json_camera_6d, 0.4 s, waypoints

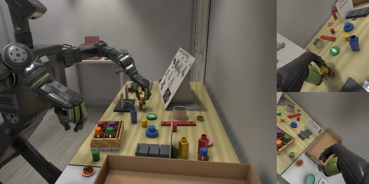R -187 95 600, 3 94 33, 100 -2 -3, 12, tips 15 33 125, 23 60 125, 6 60 126, -10 40 66, -21 39 60. L 20 37 1163, 4 94 35, -88 -13 46, 16, tips 15 -31 124, 24 -62 126, 6 -63 125, -10 -40 58, -21 -40 53. Base. Camera 1306, -3 -94 -33
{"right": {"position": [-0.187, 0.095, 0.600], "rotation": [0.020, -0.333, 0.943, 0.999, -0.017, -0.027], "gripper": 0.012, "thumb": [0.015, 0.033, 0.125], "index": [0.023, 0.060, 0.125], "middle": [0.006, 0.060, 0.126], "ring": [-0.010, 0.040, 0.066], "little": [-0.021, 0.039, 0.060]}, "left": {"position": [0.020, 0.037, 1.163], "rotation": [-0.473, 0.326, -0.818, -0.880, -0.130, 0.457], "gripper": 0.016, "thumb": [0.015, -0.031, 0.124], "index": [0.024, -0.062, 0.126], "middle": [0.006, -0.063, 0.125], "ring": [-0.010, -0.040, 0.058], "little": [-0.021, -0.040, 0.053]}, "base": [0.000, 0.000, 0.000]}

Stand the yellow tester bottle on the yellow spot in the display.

{"right": {"position": [-0.187, 0.095, 0.600], "rotation": [0.020, -0.335, 0.942, 0.999, -0.017, -0.027], "gripper": 0.012, "thumb": [0.015, 0.033, 0.124], "index": [0.023, 0.061, 0.125], "middle": [0.006, 0.061, 0.126], "ring": [-0.010, 0.040, 0.065], "little": [-0.021, 0.040, 0.059]}, "left": {"position": [0.008, -0.019, 1.122], "rotation": [-0.494, 0.323, -0.807, -0.868, -0.136, 0.477], "gripper": 0.002, "thumb": [0.016, -0.042, 0.122], "index": [0.023, -0.056, 0.124], "middle": [0.006, -0.060, 0.124], "ring": [-0.010, -0.041, 0.057], "little": [-0.021, -0.042, 0.051]}, "base": [0.000, 0.000, 0.000]}
